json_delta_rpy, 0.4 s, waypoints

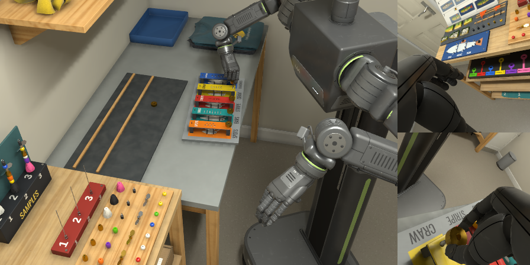R 178 -466 910, 1 0 -100, -10 100 0, 10, tips 15 24 104, 13 55 105, 6 38 53, -8 36 47, -18 35 43. L 380 389 1194, 0 0 -100, -99 -17 0, 81, tips 13 10 103, 18 -89 104, 3 -90 105, -11 -90 102, -24 -88 86. Base. Camera 698 927 1963, -19 -72 -67, -96 27 -2

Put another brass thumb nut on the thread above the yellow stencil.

{"right": {"position": {"x": -3.2, "y": -1.1, "z": -8.7}, "rotation": {"roll": 0.0, "pitch": 0.1, "yaw": 0.6}, "grip": 0.00, "thumb": {"thumb_x": 0.6, "thumb_y": 11.5, "thumb_z": -3.1}, "index": {"index_x": 0.8, "index_y": -9.7, "index_z": -2.6}, "middle": {"middle_x": 0.0, "middle_y": 0.0, "middle_z": -0.1}, "ring": {"ring_x": -0.1, "ring_y": -0.1, "ring_z": 0.0}, "little": {"little_x": 0.3, "little_y": 0.0, "little_z": -0.1}}, "left": {"position": {"x": 0.4, "y": 0.4, "z": -0.4}}, "base": {"forward": 0.1, "left": 0.7, "turn_left": 0.0}}
